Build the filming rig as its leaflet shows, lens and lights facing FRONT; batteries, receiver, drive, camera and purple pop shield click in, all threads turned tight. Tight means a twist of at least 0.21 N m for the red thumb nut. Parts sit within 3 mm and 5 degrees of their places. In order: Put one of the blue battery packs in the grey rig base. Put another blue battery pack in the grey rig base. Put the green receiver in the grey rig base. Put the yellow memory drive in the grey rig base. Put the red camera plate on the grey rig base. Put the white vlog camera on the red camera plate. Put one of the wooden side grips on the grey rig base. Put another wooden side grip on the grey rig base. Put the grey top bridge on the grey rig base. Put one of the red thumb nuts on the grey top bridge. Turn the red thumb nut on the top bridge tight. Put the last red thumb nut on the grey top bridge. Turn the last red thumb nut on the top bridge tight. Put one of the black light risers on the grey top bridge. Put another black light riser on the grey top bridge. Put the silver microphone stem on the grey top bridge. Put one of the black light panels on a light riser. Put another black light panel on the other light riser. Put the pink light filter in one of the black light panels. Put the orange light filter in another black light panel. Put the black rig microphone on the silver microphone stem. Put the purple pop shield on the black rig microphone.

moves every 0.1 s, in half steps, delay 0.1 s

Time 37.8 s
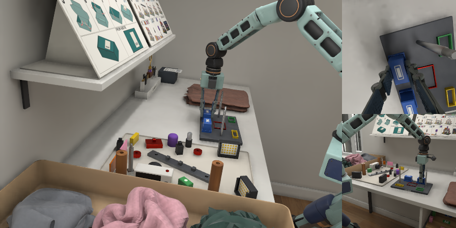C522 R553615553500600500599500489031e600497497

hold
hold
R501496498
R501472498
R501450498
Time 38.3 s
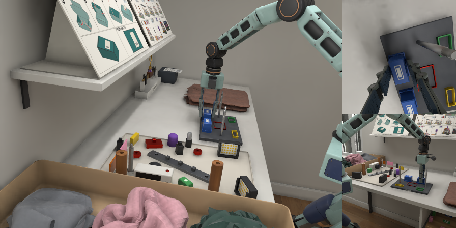C522 R553615553500600500599500489041e601496497

R499450488500498500500
R494462473500496500500
R488476444500490500500
R481486419500486500500
R476494406500484500500
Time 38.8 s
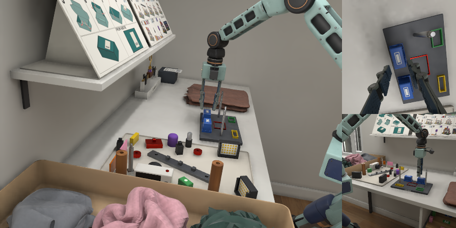C522 R552604547500600501600500493041e603489491

R474498401498482499500
R474498401498482499500
R476496397500482500500
R477496400500482500500
R475498399498482499500
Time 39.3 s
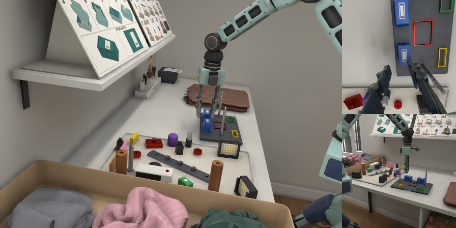C522 R545602519500600501600500510041e604481478

R474498401498482499500
R476498397500482500500
R476496397500482500500
R477498400500482500500
R474498401498482499500
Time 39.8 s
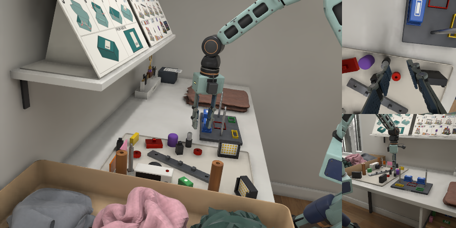C522 R538602491500600501596500527041e603478466

R475498399498482499500
R475498399500482500500
R477498400500484500500
R475498399499482502500
R475498399497482501500
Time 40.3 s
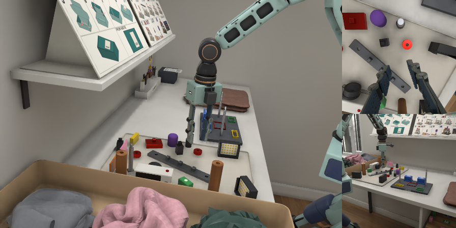C522 R531601463500600501590500543041e601477456

R473498398498482499500
R472500400500482500500
R473502403500484500500
R476506411500484500500
R481512435499488502500
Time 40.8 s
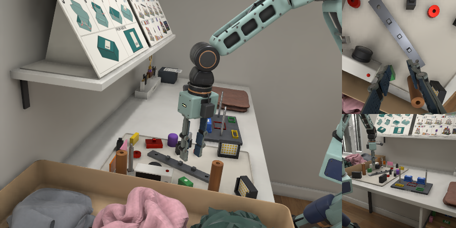C522 R524601435500600501582500558041e596481445

R488520458499492502500
R495530482
R498536495
R499522502
hold
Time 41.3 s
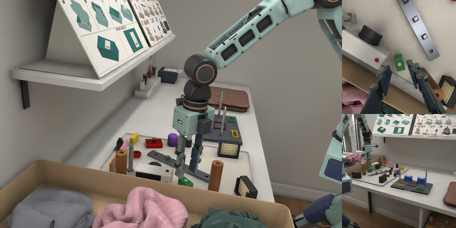C522 R521608425499600501578500563041e591486441

hold
hold
R500500500500500500492
hold
hold
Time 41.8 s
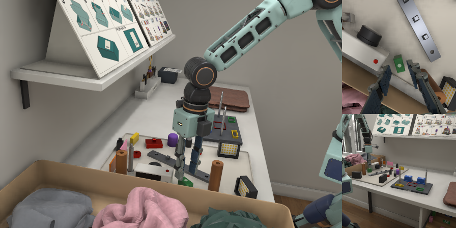C522 R521608425499600501578500563039e590486441

hold
R502502501
R503508499498500499500
R503516499
R501528498
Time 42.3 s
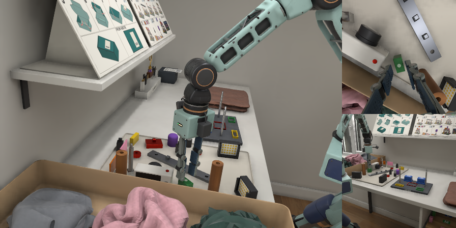C522 R521610425499600500578500563033e590486441

R501534498
R500534500
R499528502
hold
R500504500
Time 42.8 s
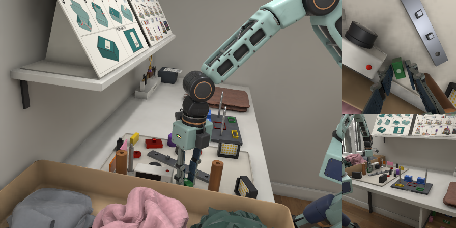C522 R522618425500600500578500563033e587490440

hold
hold
R500500500500500500477
hold
hold
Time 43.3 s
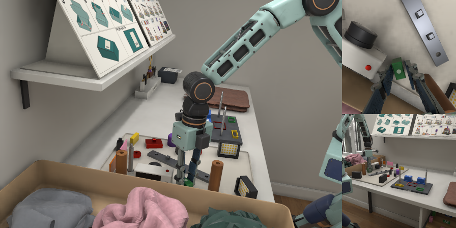C522 R522618425499600500578500563027e586490440

hold
hold
hold
R500496500
R500478500
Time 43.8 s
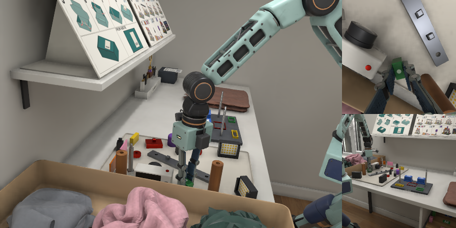C522 R522618425499600500578500563021e586490440

R502462505500502500500e516482514
R510462526500504500500e521478522
R518468552499506497500
R526476575499510497500
R530482590500512500500
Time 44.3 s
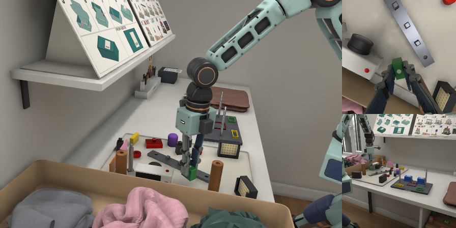C522 R524609433500600500580500560021e591485445

R530486599500512500500
R528486600501512498500
R526488599501514498500
R526488599501514498500
R523488600500514500500
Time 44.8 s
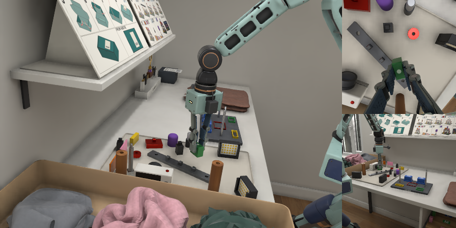C522 R532605460500600500587500549021e599479456

R524488603500514500500
R527488602500514500500
R526488599500516500500
R526490599503516499500
R530492601503516499500
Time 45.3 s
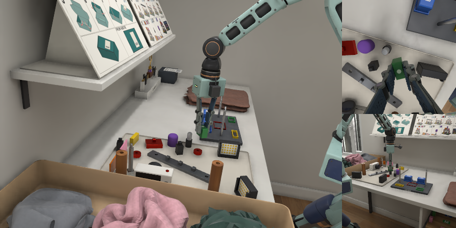C522 R539602488500600499593500536021e604477466

R532492600500516500500
R535492599500516500500
R538496596502516501500
R542498593502516501500
R550500590502518501500
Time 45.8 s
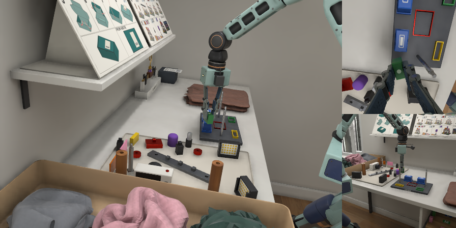C522 R549600515500600500598500522021e608478475

R556504586503518499500
R561508584503518499500
R564510581500520500500
R566512578500520500500
R570516573502518501500
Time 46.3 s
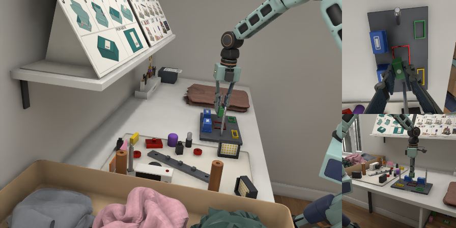C522 R565602539500600500600500504021e612479485

R570522569503518499500
R567526561503518499500
R547530543500512500500
R528528526500506500500
R512516512
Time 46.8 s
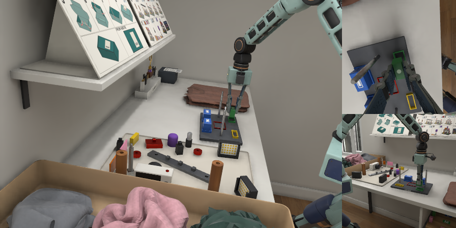C522 R582609554499600500599501489021e616483494

hold
hold
hold
hold
R500504500
R499510502498502499500
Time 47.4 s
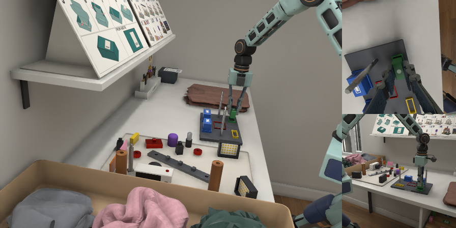C522 R583610555500600501599500489021e616484496

R499512502
R500510500
R501510498
R498510499
R498510499
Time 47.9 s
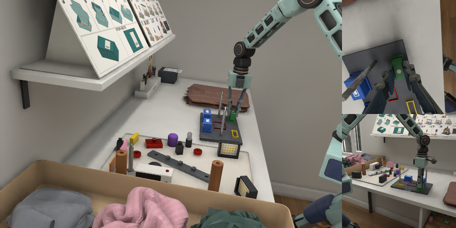C522 R583613555500600500599500488021e615486497

R500510500
R500510500
R500510500
R500512500
R500518500
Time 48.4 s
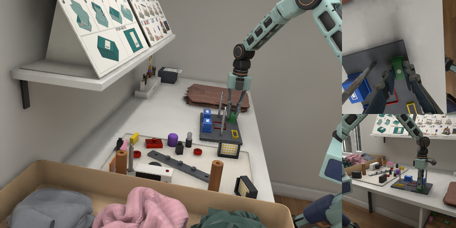C522 R582615555500600500599500488021e614487498

R500522500
R500526500
R500532500
R500536500
R500540500
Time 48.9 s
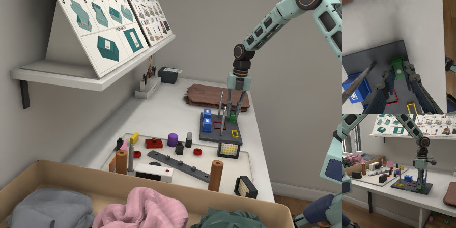C522 R582615556500600500599500488021e614487498

R499504502
hold
hold
hold
hold
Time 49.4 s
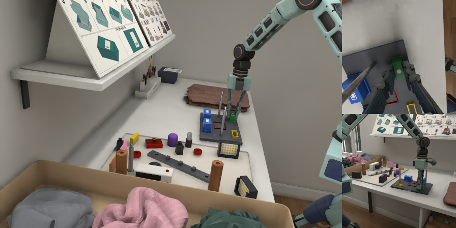C522 R582615555500600500599500488021e614487498

hold
R500502500
R500500500
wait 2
R500498500500500500540
R500498500500500500540
R500500500500500500540
R500500500500500500536
